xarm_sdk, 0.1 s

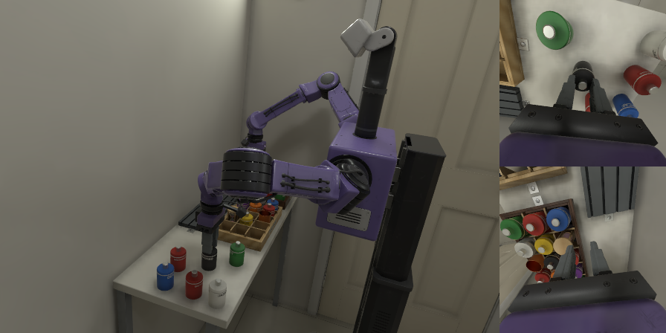R 501 -339 124, 0 0 -100, 100 3 0, 30. L 420 231 70, 0 -1 -100, -3 100 -1, 30. Base. Camera 38 1038 677, 31 -88 -36, -93 -36 9
right.set_servo_cartesian([501.1, -339.3, 123.6, -179.9, 0.1, 91.6])
right.set_gripper_position(270)
left.set_servo_cartesian([420.3, 231.2, 69.7, -179.7, 0.2, -178.1])
left.set_gripper_position(270)
base.move(0.0, 0.0, 0.0)

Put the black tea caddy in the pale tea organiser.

right.set_servo_cartesian([500.8, -339.6, 123.4, -179.9, 0.1, 91.6])
left.set_servo_cartesian([420.4, 231.1, 70.6, -179.8, 0.2, -178.1])
left.set_gripper_position(80)
